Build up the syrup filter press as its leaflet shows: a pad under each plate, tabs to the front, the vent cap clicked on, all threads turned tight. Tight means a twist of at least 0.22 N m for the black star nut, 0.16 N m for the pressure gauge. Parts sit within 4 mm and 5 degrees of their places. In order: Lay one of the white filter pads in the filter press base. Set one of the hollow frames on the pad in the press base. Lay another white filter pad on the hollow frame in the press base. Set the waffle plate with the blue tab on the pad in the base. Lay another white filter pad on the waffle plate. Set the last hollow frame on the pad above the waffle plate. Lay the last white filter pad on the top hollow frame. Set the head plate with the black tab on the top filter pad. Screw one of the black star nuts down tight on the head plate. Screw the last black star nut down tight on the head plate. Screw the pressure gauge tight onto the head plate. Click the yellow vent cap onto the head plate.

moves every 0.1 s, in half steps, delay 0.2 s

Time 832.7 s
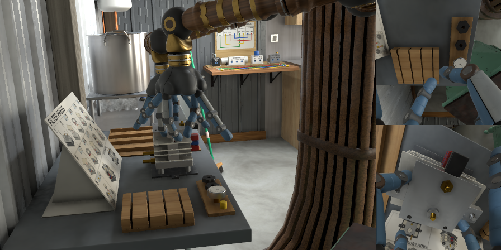C515 R481585571504600499475500403123t500426679i624500674m500569679r377500675e472518676 L494572501500600500561500580014t500516679i646500658m501483679r360500663e590483462

hold
hold
R503494503
R503500503500502503500
R503504503
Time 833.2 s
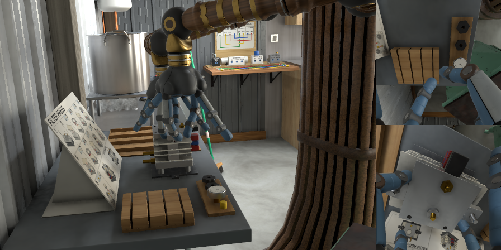C515 R481586571504600499475500403123t500426679i624500674m500569679r377500675e472518676 L494572501500600500561500580014t500516679i646500658m501483679r360500663e590483462

R503504503500500500500
R501508501t500519498i504500498m500472495r495500497
Rt500507499i502500499m500490499r498500499
Rt500499500i499500500m500501500r499500500
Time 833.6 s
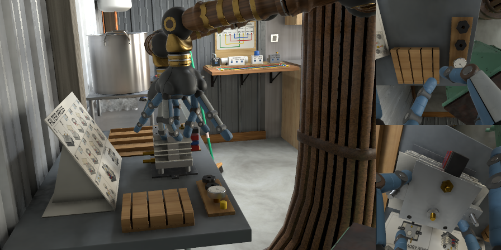C515 R481588572503600499475500403123t500426679i624500674m500569679r377500675e473519676 L494572501500600500561500580014t500516679i646500658m501483679r360500663e590483462

Rt500499500i498500501m500502500r501500500
Rt500499500m500502500
Rt500499500m500503500r502500501
Rt500495500i507500496m500509500r495500497
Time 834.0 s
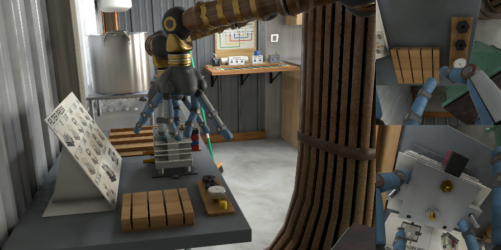C515 R481589572503600499475500403127t500424679i623500674m500571679r377500675e473520677 L494572502500600500561500580014t500516679i646500658m501483679r360500663e590483462

Rt500489500i514500490m500516500r485500490
Ri516500488m500518500r485500490
Rt500496500i514500489m500515500r486500490
Rt500501500i510500492m500509499r488500491
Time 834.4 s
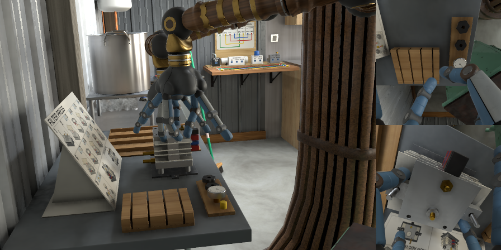C515 R481589571503600499475500403139t500418679i630500671m500577679r373500672e473519676 L494572501500600500561500580014t500516679i646500658m501483679r360500663e590483462

Ri506500495
Ri503500497m500498500r495500495
Rt500501500m500494501r497500497
Ri501500499m500493501
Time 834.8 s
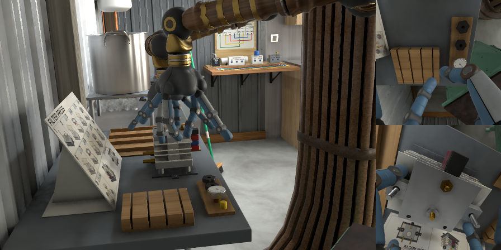C515 R481589571503600499475500403158t500414679i644500659m500592678r357500660e473520676 L494572501500600500561500580014t500516679i646500658m501483679r360500663e590483462

R501496501i501500499
R503496503m500495500r495500496
R503496503m500498500
R501496501r497500497
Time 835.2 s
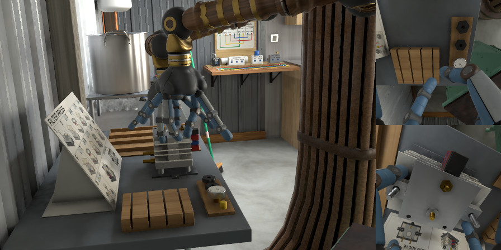C515 R481589571503600499475500403152t500415679i646500658m500586679r357500661e473519676 L494572501500600500561500580014t500516679i646500658m501483679r360500663e590483462

hold
hold
hold
Lt500505501i498500501m499496501r496500496
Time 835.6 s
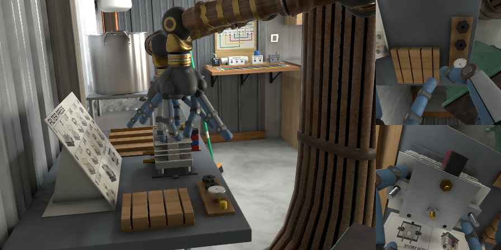C515 R481588571503600499475500403150t500415679i646500657m500585679r354500657e473519676 L494572501500600500561500580014t500516679i646500658m501483679r360500663e590483462

Lt500527508i490500508m499473508r504500503
Lt500557509i478500515m500442508r515500510
Lt500576501i470500518m500424501r525500513
Lt500561494i473500515m500432493r521500510
Lt500540491i483500508m500457491r514500505
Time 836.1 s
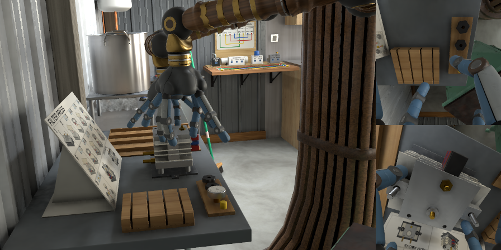C515 R481588571503600499475500403150t500415679i646500657m500585679r354500657e473519676 L494572501500600500561500580091t500557688i632500668m500446688r372500672e590483462

Lt500518494
Lm500493497r502500500
hold
hold
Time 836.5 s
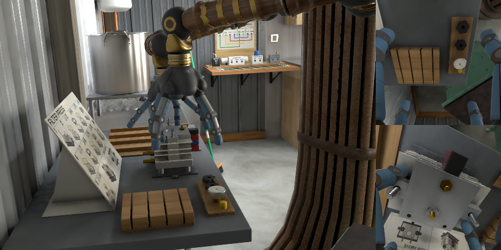C515 R481588571503600499475500403150t500415679i646500657m500585679r354500657e473519676 L494572501500600500561500580196t500609680i610500679m500392680r389500679e590483462

hold
R501474501 L510488513t500491500i494500500m500505500r505500500e494492503
R500444503 L520484525t500487500i489500500m500511500r511500500e499484501
R500418506499500501500 L534504542499498499500t500488500i489500500m500512500r512500500
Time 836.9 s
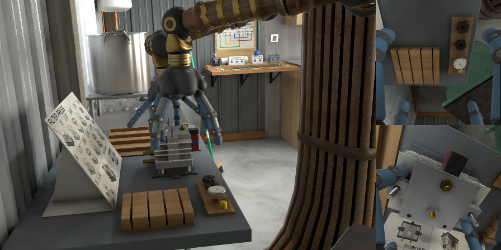C515 R481588571503600499475500403150t500415679i646500657m500585679r354500657e473519676 L494571502500600500560500580196t500610679i610500679m500391679r390500679e590483462

R494400511499500504500e487446504 L543534556500498497500t500492500i489500500m500511500r511500500
R476398527497500511500e489440523 L542558555501498499500t500495500i489500500m500511500r511500500
R457404542493500518500e493440544 L536574549t500495500i489500500m500511500r511500500
R445414550492500526500 L533580549t500495500i489500500m500511500r511500500
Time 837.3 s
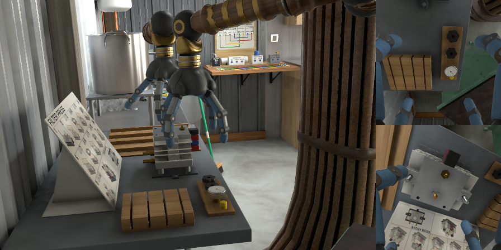C515 R479568573500600498475498403150t500415679i646500657m500585679r354500657e471510677 L502575511501600500560500580171t500595679i595500679m500405679r405500679e591482461

R440420556489498531500 L532578551500502500500t500493500i489500500m500511500r511500500
R438424557486498537500 L527572544500504500500t500492500i489500500m500511500r512500500e486544509
R437426559485500541500 L523566534500504503500t500492500i489500500m500511500r512500500e489538509
R436430560486502537500 L514554520t500492500i489500500m500511500r512500500
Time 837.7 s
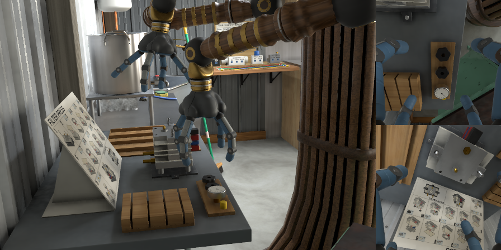C515 R466550584479597490478485404150t500415679i646500657m500585679r354500657e470498691 L509593522501600500560500580150t500588679i582500679m500418679r418500679e589493462

R434436564489502531500e526476582 L506538506t500491500i489500500m500512500r512500500
R434442567489502526500e534482589 L503520500t500491500i488500500m500512500r512500500
R434444570489502523500 Lt500491500i488500500m500512500r512500500
R441456566492502520500 Lt500491500i488500500m500512500r512500500
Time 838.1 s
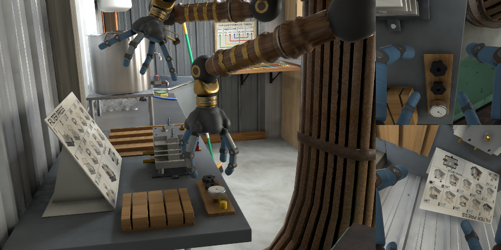C515 R450535597454587481483470406150t500415679i646500657m500585679r354500657e476491711 L511604525500600500561500579126t500577679i569500679m500432679r433500679e588500463

R451474556493502518500 L501500501t500489500i487500500m500512500r512500500
R467496537496500513500 Lt500488500i487500500m500513500r512500500
R485518519497500506500e514518522 Lt500488500i487500500m500513500r513500500
R496516504 Lt500488500i487500500m500513500r513500500
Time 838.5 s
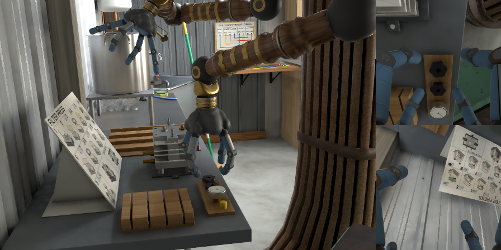C515 R437526611442578476487462408150t500415679i646500657m500585679r354500657e484491728 L511604525500600500561500579099t500565679i554500679m500446679r447500679e588500463

Lt500487500i488500500m500511500r511500500
Lt500487500i493500500m500506500r506500500
Lt500487500i496500500m500504500r504500500
Lt500497499i495500498m500505498r505500498
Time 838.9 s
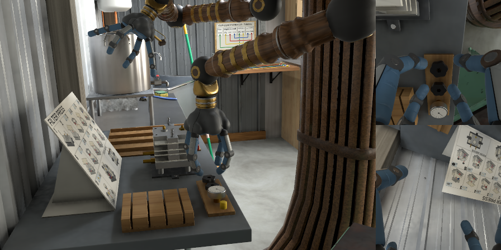C515 R435529612441577476487461409150t500415679i646500657m500585679r354500657e486493732 L510604525500600500561500579069t500549679i539500680m500460679r461500679e588500463

Lt500492496i486500494m500515494r514500494
R504500499 Lt500496500i500500499m500501500r499500500
L504498499t500492498i493500497m500508497r507500497
R504498499 Lt500487495i485500493m500514493r515500493
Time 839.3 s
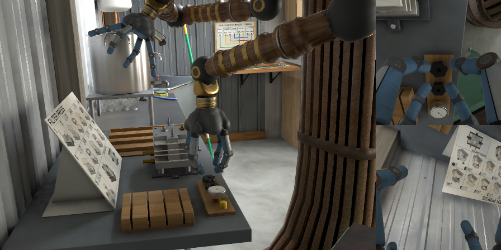C515 R435529612441577476487461409150t500415679i646500657m500585679r354500657e486493732 L511604525500600500561500579050t500539677i530500676m500470676r470500676e588500463

Lt500501501i505500502m500494502r495500502
hold
hold
L501512499m500494502
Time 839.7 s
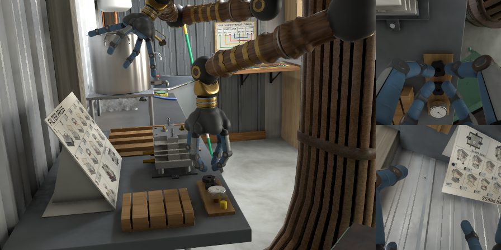C515 R436529612441577476487461409150t500415679i646500657m500585679r354500657e486493731 L511604525500600500561500579039t500532676i526500675m500473675r473500675e588500463

L501524499
L503528500
L503528500
L504528499
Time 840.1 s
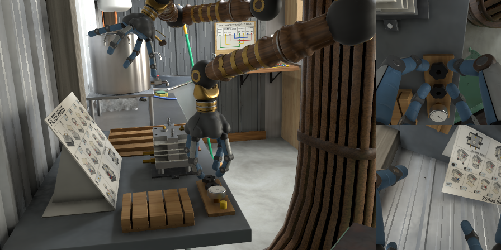C515 R436529612441577476487461409150t500415679i646500657m500585679r354500657e486493731 L511608525500600500561500579054t500537679i536500678m500463679r463500679e588502463

L504524499500500500500
L503512500e493504504
hold
hold
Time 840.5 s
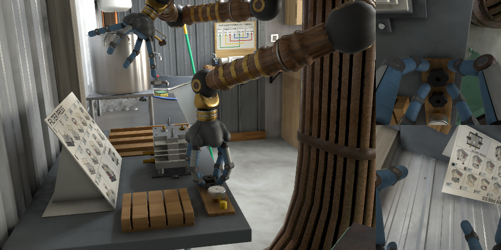C515 R436529612441577476487461409150t500415679i646500657m500585679r354500657e486493731 L511614525500600500561500579054t500537679i536500678m500463679r463500679e588507464

Lt500497500i498500500m500503500r503500500
Lt500492500i493500500m500508500r508500500
Lt500493500i495500500m500505500r505500500
Lt500496498i493500498m500507497r507500497
Lt500499500i499500500m500502500r502500500
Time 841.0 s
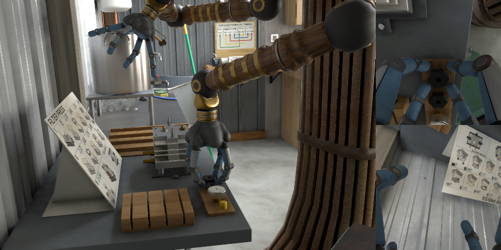C515 R436529612441577476487461409150t500415679i646500657m500585679r354500657e486493731 L511614525500600500561500579049t500534679i534500679m500466679r466500679e588506464

Lt500496500i496500500m500504500r504500500
Lt500498501i498500501
Lt500496500i496500500m500504500r504500500
Lt500498499i497500499m500504499r503500499
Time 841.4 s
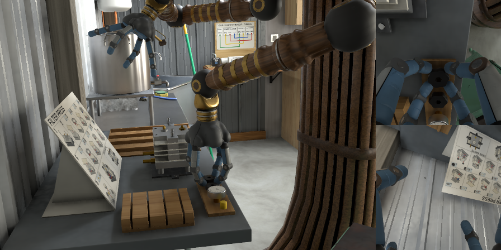C515 R436529612441577476487461409150t500415679i646500657m500585679r354500657e486493731 L511614525500600500561500579037t500528679i529500678m500471679r471500679e588506464

Lt500492496i489500494m500512494r511500494
Lt500487493i481500490m500519490r519500490
Lt500486492i480500489m500521488r520500489
Lt500487493m499520489
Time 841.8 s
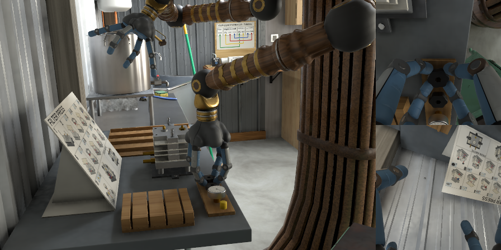C515 R436529612441577476487461409150t500415679i646500657m500585679r354500657e486493731 L511614525500600500561500579034t500527678i527500678m500473678r474500678e588506464

L503496500
L503492500
L503484500
L503476500
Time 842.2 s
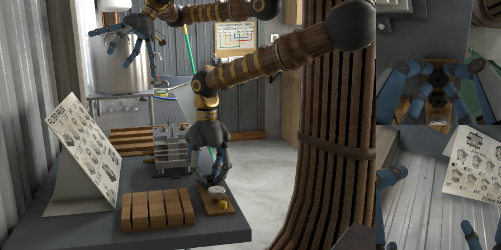C515 R436529612441577476487461409150t500415679i646500657m500585679r354500657e486493731 L511613525500600500561500579032t500526678i526500677m500474678r474500677e588506464

L503472500
L503476500
L503486500
hold
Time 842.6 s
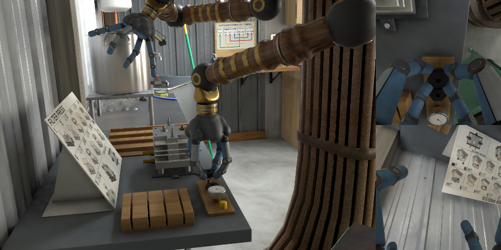C515 R436529612441577476487461409150t500415679i646500657m500585679r354500657e486493731 L511608525500600500561500579032t500526678i526500677m500474678r474500677e588504464

hold
L497476503500494500500i481499491r519502491
L493452507500488503500e490474502
L482432516499474504500
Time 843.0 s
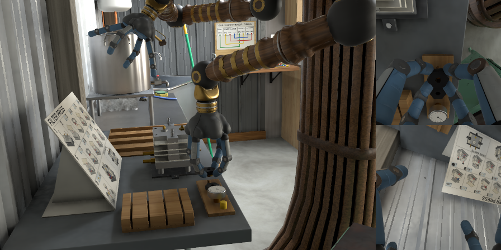C515 R436529612441577476487461409150t500415679i646500657m500585679r354500657e486493731 L511607525500600500560500580032t500526678i526500677m500474678r474500677e589503463

L471420527500458506500
L464416534500450506500e466472515
L461418537500446503500e459472519
L460418544504446499500e452474526
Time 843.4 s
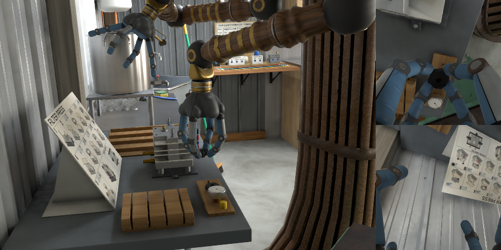C515 R436529612441577476487461409150t500415679i646500657m500585679r354500657e486493731 L505591529497600499539502592033t500526678i526500678m500474678r474500678e586497464

L457422550506446494500e441476535
Re497502494 L450438560503446494500e428480545
Re496502493 L444456569501448496500e423488556
L444482566500452497500e427498557
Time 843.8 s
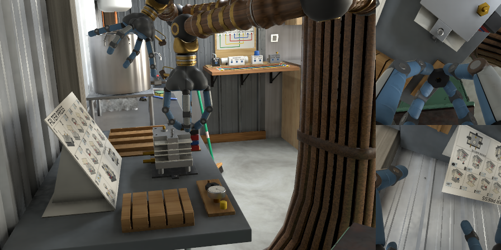C515 R436529612441577476487461409150t500415679i646500657m500585679r354500657e486493731 L495574540499600501498499600033t500526678i526500678m500474678r474500678e576490469

L454510556499460499500e437510553
L473528530499476501500
L494534509
L503520497
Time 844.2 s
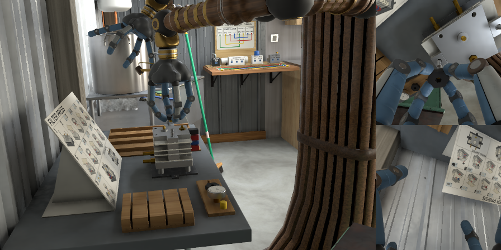C515 R435529612441577476487461409150t500415679i646500657m500585679r354500657e486493731 L484572553501600500465501594033t500526678i526500678m500474678r474500678e560488482

L506508497
hold
hold
hold
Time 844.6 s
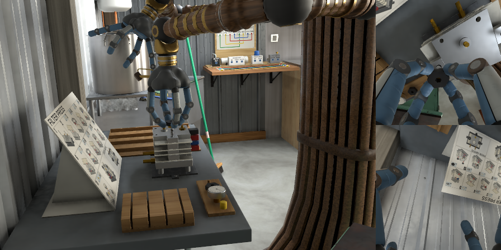C515 R436529612441577476487461409150t500415679i646500657m500585679r354500657e486493731 L483576553501600500463500593033t500526678i526500678m500474678r474500678e559492483

L503500500
L504502499500502500500
L506504497500516500500
L504506499500530500500i482499490m499519490r519501489
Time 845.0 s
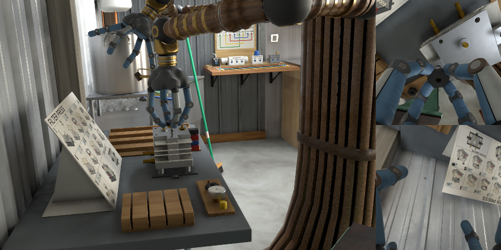C515 R435529612441577476487461409150t500415679i646500657m500585679r354500657e486493731 L483577554500600500464500593033t500526678i526500678m500474678r474500678e559492483

L503506500500536500500
L503506500501532501500
L503508500501506501500e497504503
L503508500500476500500e497502503
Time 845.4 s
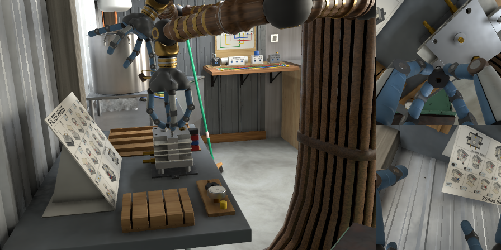C515 R436529612441577476487461409150t500415679i646500657m500585679r354500657e486493731 L483578553501600500485500599033t500526678i526500677m500474678r474500677e559493483

L503508500500464500500e496506504
L503510500500464500500
L503510500499478501500
L503510500
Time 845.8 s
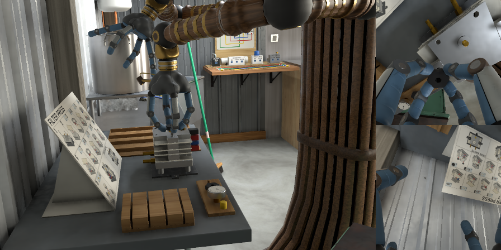C515 R435529612441577476487461409150t500415679i646500657m500585679r354500657e486494731 L483580553501600500469500595033t500526678i526500677m500474678r474500677e559494483

L503510500
L503508500500506500500
L503504500500540500500
L503502500501576501500e499500501
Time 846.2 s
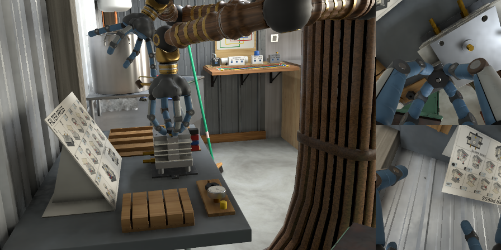C515 R436529612441577476487461409150t500415679i646500657m500585679r354500657e486493731 L483583553500600499464501593033t500526677i526499677m500474678r474500677e559495483

L503502500501592501500t500488494i482501491r519500490
L503502500500594500500e497498503
L501500499500594500500
L500500500500594500500e496498504
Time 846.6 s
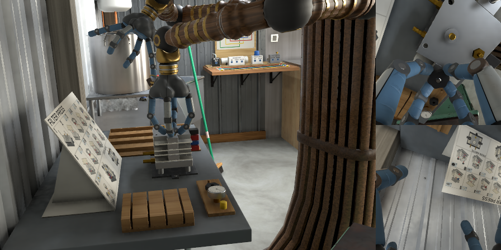C515 R436529612441577476487461409150t500415679i646500657m500585679r354500657e486493731 L483583553500600500519500598032t500526677i526499677m499474678r474500677e559495483

L501500501500594500500e493494504
L503500500500594500500m501520490r520500490
L503500500501594499500e496500504
L501502499501594499500
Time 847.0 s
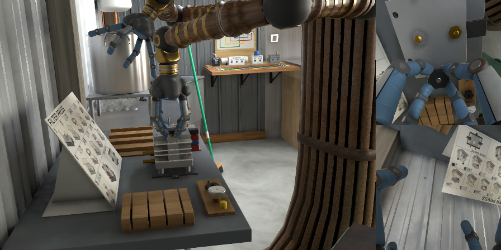C515 R436530612441577476487461409150t500415679i646500657m500585679r354500657e486494731 L483583553500600499579501562032t500526677i526500677m499474678r474500677e558493483

L503500500500594500500e496498504
L503500500500594500500
L503500500500594500500e497500503
L503500500501594501500e499496501
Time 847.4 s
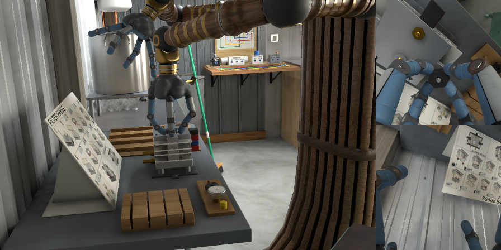C515 R436529612441577476487461409150t500415679i646500657m500585679r354500657e486493731 L483583553500600500600500494032t500526678i526500677m499474678r474501678e558492483

L503500500500594500500
L503500500500592500500e496502504
L503500500500592500500
L503500500500592500500e497500503
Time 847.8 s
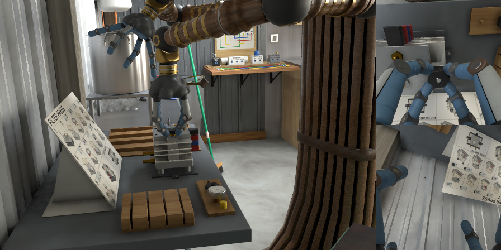C515 R436529612441577476487461409150t500415679i646500657m500585679r354500657e486493731 L483583553500600500571499429032t500526678i526500677m500475678r474501677e558492483

L503500500500592500500e496498504
L501500499500594500500e497500503
L501500499501594501500e496496501
L503500500501592501500
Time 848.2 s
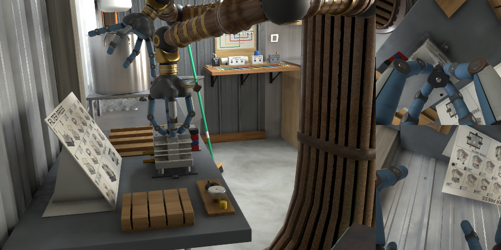C515 R436529612441577476487461409150t500415679i646500657m500585679r354500657e486493731 L483583553500600499507499400032t500526678i526501677m500475678r474500677e558491484

L503500500500592500500
L501500499500592500500e494500506
L501500499500592500500
L503500500500592500500e496500504
